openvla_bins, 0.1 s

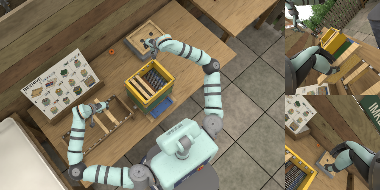R 39 -258 1446, 0 33 94, -67 -70 25, 34, tips 12 16 105, 18 62 105, 3 63 105. L -219 85 1466, 8 28 96, -75 65 -13, 17, tips 13 -24 105, 17 -53 106, 3 -54 105. Base. Camera 1740, -1 -34 -94

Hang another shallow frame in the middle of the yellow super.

128 128 128 128 128 128 108 128 128 128 128 128 128 128 128 128 142 115 126 128 128 128 7 128 128 128 128 128 128 128 128 128 128 128 128
